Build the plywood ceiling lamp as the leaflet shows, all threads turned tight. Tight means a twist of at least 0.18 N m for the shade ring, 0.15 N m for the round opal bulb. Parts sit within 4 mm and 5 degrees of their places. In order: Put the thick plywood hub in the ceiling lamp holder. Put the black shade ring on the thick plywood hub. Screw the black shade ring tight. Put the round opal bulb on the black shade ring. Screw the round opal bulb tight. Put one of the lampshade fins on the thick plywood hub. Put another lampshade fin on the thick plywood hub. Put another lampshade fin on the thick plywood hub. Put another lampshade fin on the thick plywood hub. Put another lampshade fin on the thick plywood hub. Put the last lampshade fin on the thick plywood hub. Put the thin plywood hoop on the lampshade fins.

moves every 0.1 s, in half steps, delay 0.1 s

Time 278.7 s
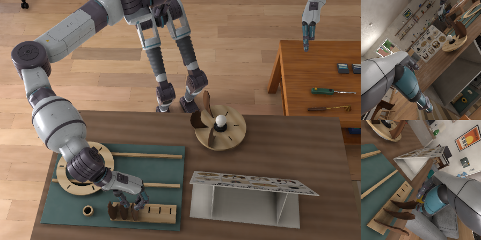C559 R443806345498594466600502499015t521540653i534575655m509576654e359740453 L624789514509593464530532590083t521514652i522375654m508446593e619743669

R500526500
R500514500
hold
R500500500
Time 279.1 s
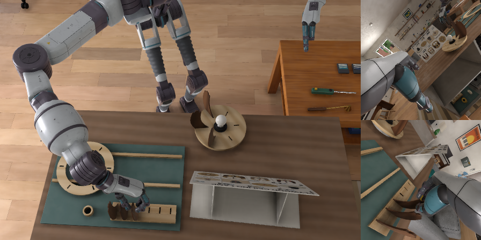C559 R443810345498594466600502499015t521540653i534575655m509576654e359741452 L624789514509593464530532590083t521514652i522375654m508446593e619743669

Rt500503500i500498500m500498500
Rt500506500i500495500m500495500
Ri500495500
Rt500505500i500495500m500495500
Rt500504500i500494500m500495500
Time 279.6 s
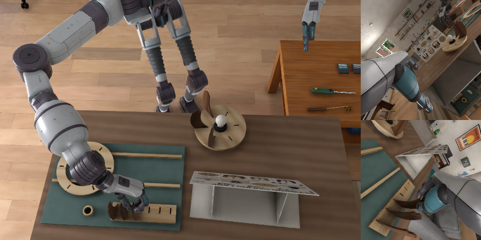C559 R443811345498594466600502499005t521546653i534571655m509571654e359741452 L624789514509593464530532590083t521514652i522375654m508446593e619743669

Rt500504500i500494500m500495500
Rt500501500i499498500m499500500
Rt501507497i499497498m499499498
Rt502513495i498495497m499496497
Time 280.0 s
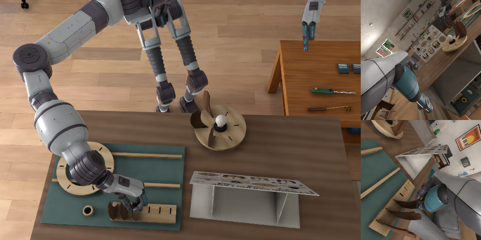C559 R443810345498594466600502499002t521546654i534568656m509568655e359741452 L624789514509593464530532590083t521514652i522375654m508446593e619743669

Rt502516494i498493497m500493497
hold
R502500499
Rm499495497
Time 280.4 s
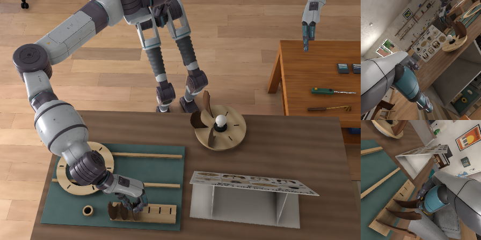C559 R443811344498594466600502499000t521548653i533568655m509567654e359741452 L624789514509593464530532590083t521514652i522375654m508446593e619743669

R502500499
hold
hold
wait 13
R500478500
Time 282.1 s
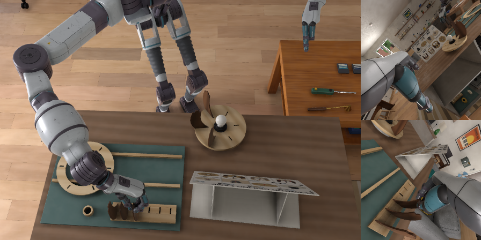C559 R443811344498594466600502499000t521548653i533568655m509568653e359741452 L624789514509593464530532590083t521514652i522375654m508446593e619743669

R501454502
R507428510498498501500e496470507
R513414521498494501500
R528412536498490501500t501513496i499492497m500495498
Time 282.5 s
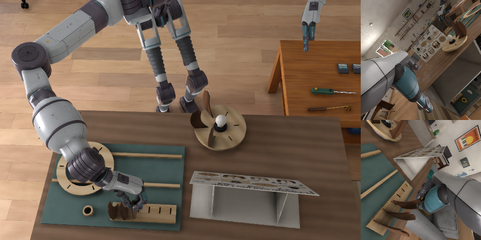C559 R443802345498594466600502500000t521549653i533568655m509568653e359738453 L624789514509593464530532590083t521514652i522375654m508446593e619743669

R542422548498486501500
R557436556498484499500e497480505
R566448559499484498500e502478501
R575458561500484500500e511480495
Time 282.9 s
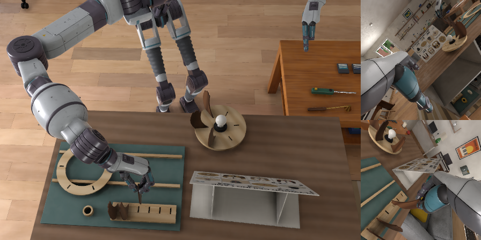C559 R454783356503593463599501511000t521548653i534568655m510568654e357732455 L624789514509593464530532590083t521514652i522375654m508446593e619743669

R581466559500484500500e516482491
R584472556501482498500e524482484
R587476553501482498500e530484481
R589480550501484498500e535486477
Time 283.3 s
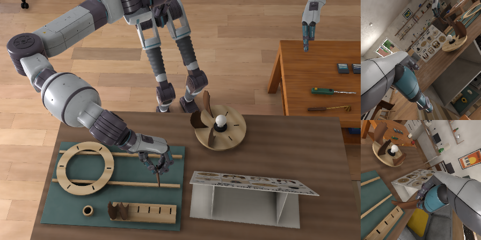C559 R472776369508593464597501523000t521548653i534568655m510568654e362728452 L624789514509593464530532590083t521514652i522375654m508446593e619743669

R590486550502484499500e539486476
R592488549502484499500e544482474
R594492549501484498500e546486473
R594496547499482498500e550488472
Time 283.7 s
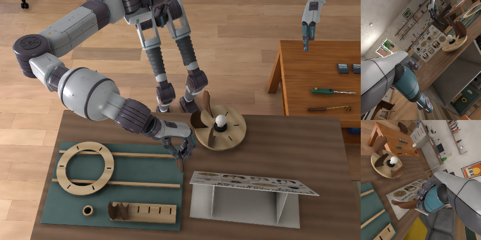C559 R489773378511593465594501533000t521548653i534568655m510568654e369726448 L624789514509593464530532590083t521514652i522375654m508446593e619743669

R592500547499482498500e556490470
R592504547501484498500e556490472
R592508549501484498500e558496472
R590512550502484499500e559496474
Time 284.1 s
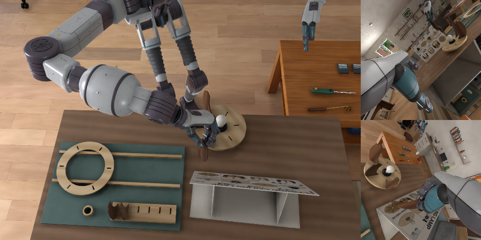C559 R512773390517593468589500546000t521548653i534568655m510568654e383723441 L624789514509593464530532590083t521514652i522375654m508446593e619743669

R587518553502484499500e561502473
R584528556502484499500e559506476
R577536560502484499500e556506479
R565544564502488499500e545506484
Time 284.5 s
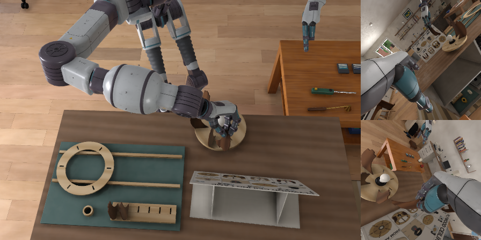C559 R531778402521593471583499556000t521548653i534568655m510568654e397723435 L624789514509593464530532590083t521514652i522375654m508446593e619743669

R553548563504496499500e532508488
R532552557e520510492
R516548547502500499500e509508495
R506540534e503510497
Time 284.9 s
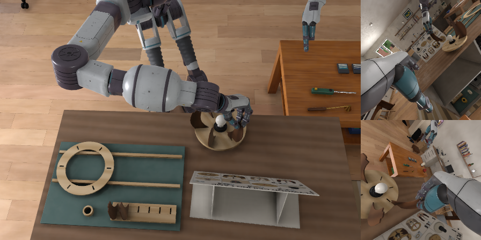C559 R541789415521594473581498559000t521549653i534568655m510568654e402724433 L624789514509593464530532590083t521514652i522375654m508446593e619742669

R502528520e502504499
R499518509e502504499
Re500502500
hold
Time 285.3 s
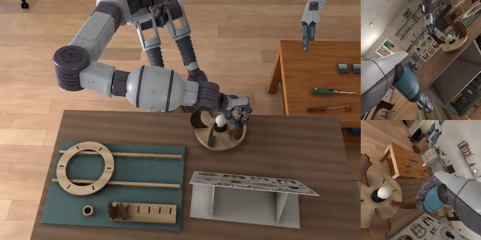C559 R542794418521594474581498559000t521549653i534568655m510568654e402725433 L624789514509593464530532590083t521514652i522375654m508446593e619743669

hold
hold
hold
hold
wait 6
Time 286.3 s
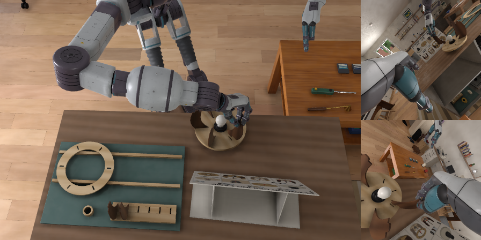C559 R542794418521594474581498559000t521549653i534568655m510568654e402725433 L624789514509593464530532590083t521514652i522375654m508446593e619743669

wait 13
R497508497499502498500
R494516494501506496500
R491520492501508496500
R492516494501508496500
R497512497t502514495i498493497
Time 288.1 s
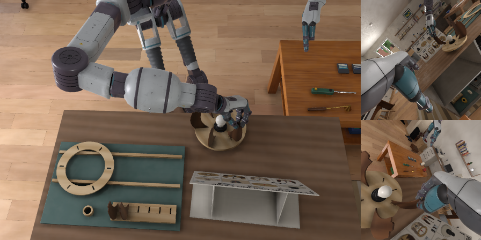C559 R541796417522594473583496556000t521549653i534568655m510568654e400726434 L624789514509593464530532590083t521514652i522375654m508446593e619743669

R501510498
hold
R502504499
R502504499
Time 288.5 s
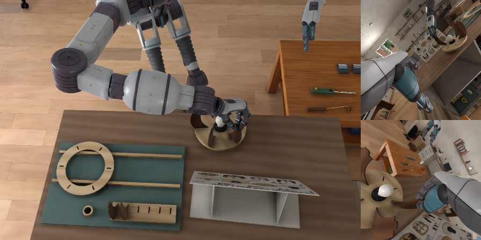C559 R541799417523593473584495554000t521549653i533568654m510568654e400728433 L624789514509593464530532590083t521514652i522375654m508446593e619743669

R502506499
R502506499
R500506500
R500504500
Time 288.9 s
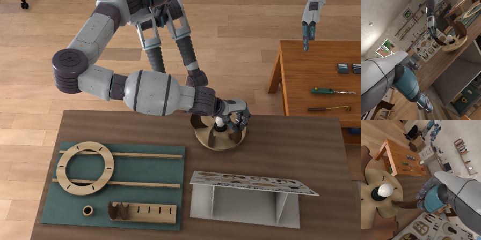C559 R541800416523593473584495554000t521549653i533568654m510568654e400728433 L624789514509593464530532590083t521514652i522375654m508446593e619743669

hold
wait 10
Ri499493498m499493498
hold
hold
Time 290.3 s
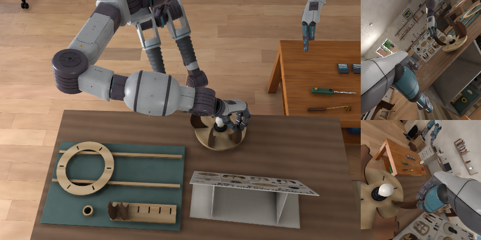C559 R541800416523593473584495554000t521549653i534568655m509568654e400729433 L624789514509593464530532590083t521514652i522375654m508446593e619743669

hold
hold
R501506502
R501512502
R501514502
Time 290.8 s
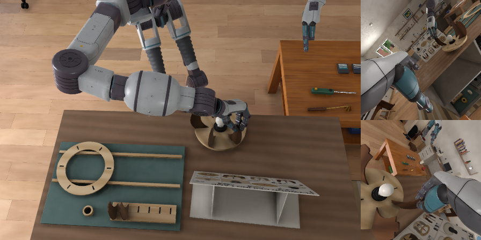C559 R541801417523593473584495554000t521548653i534568655m509568655e400729433 L624789514509593464530532590083t521514652i522375654m508446593e619743669

R498514501t501510497i499495498m499495498
Rt500503499i500498499m500498499
Rt500499500i500501500m500501500
hold
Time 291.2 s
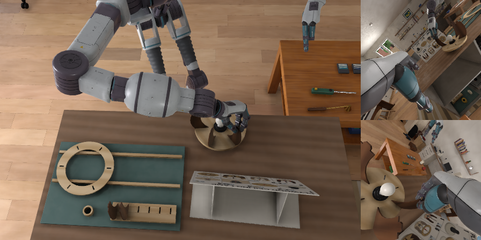C559 R541803417523593473584495554001t521547653i534568655m509568655e400730433 L624789514509593464530532590083t521514652i522375654m508446593e619743669

Ri500501500m500501500
Rt501500500i500501500m500501500
Rt501497500i500503500m500503500
Rt501493500i500508500m500508500
Rt500493500i500506500m500506500
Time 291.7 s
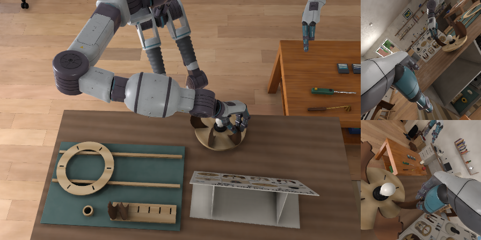C559 R541803417523593473584495554005t521545653i534571655m509571655e400730433 L624789514509593464530532590083t521514652i522375654m508446593e619743669

Rt500496500
hold
hold
hold
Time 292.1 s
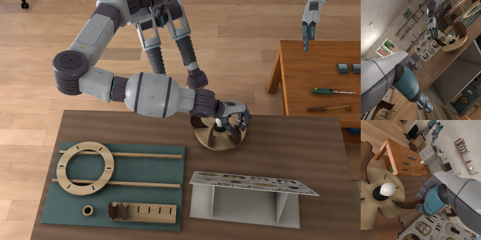C559 R541803417523593473584495554016t521540653i534576655m509576655e400730433 L624789514509593464530532590083t521514652i522375654m508446593e619743669

hold
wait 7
R500478500e499486502
R500456500e495476506
R497442497e496470507
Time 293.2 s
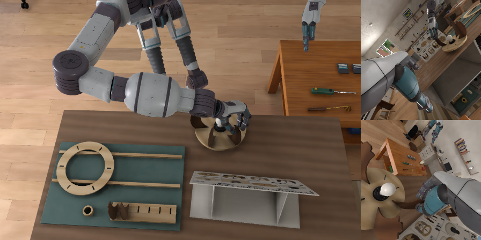C559 R541800417523593473584495554016t522540653i534576655m509576655e400727433 L624789514509593464530532590083t521514652i522375654m508446593e619742669

R486448494501502502500
R463452474500506500500
R437468457501510502500
R416482444501514502500e436500524
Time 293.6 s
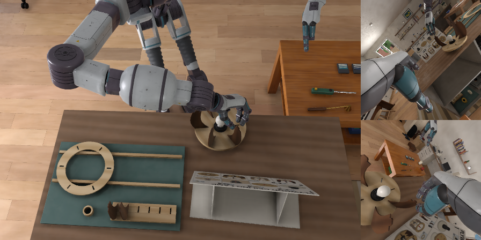C559 R535789413522593472585495552016t522540653i534576655m509576655e393725436 L624789515508593464530532590083t521514652i522375654m508446593e619743669

R409492440501514502500e433502527
R408498438499514502500e432506529
R408502438499514502500e439514527
R409502440499516502500e444512528
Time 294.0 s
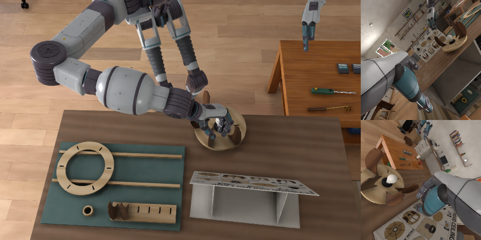C559 R515788400518594470590496543016t522540653i534576655m509576655e378727442 L624789514509593464530532590083t521514652i522375654m508446593e619743669

R408504438499516502500e444510530
R408506438499514502500e450512528
R408504438501514502500e456512526
R408506438501516504500e458516525
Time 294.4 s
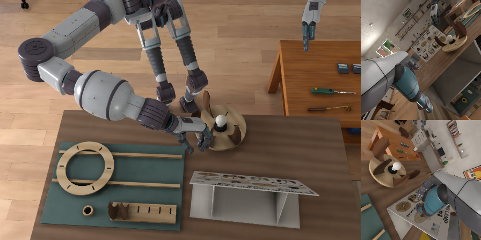C559 R498788389514594468594498534016t522540653i534576655m509576655e369729447 L624789514509593464530532590083t521514652i522375654m508446593e619743669

R408506438499516504500e461516524
R408506438499514502500e467508523
R408506438499514502500
R408504438499516504500
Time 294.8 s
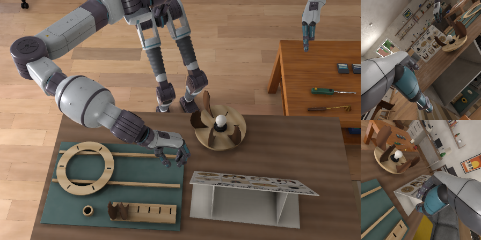C559 R475790374509594467598499522016t522540653i534576655m509576655e359732454 L624789514509593464530532590083t521514652i522375654m508446593e619743669

R408508438501516504500e478508517
R410506438501516502500e480506517
R410508437499514502500e483508513
R410512439499514502500e486510510
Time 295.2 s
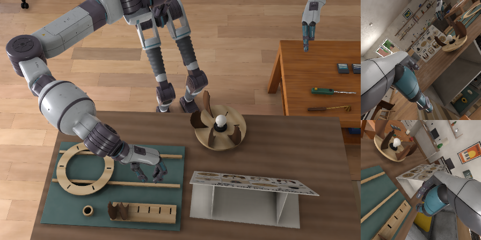C559 R455791360503594466599500511016t522540653i534576655m509576655e355735457 L624789514509593464530532590083t521514652i522375654m508446593e619743669

R413516441499514504500e492508507
R424520448499514504500e495510504
R439520458499510502500e498506501
R461526474501506502500
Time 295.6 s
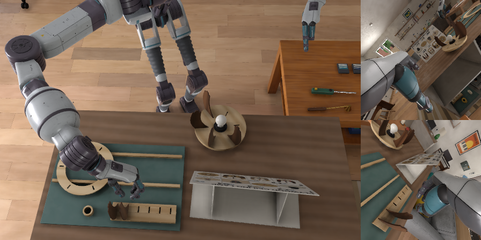C559 R436795348498594466600502501016t522540653i534576655m509576655e354737457 L624789514509593464530532590083t521514652i522375654m508446593e619743669

R481524485
R494516494498502501500
hold
hold
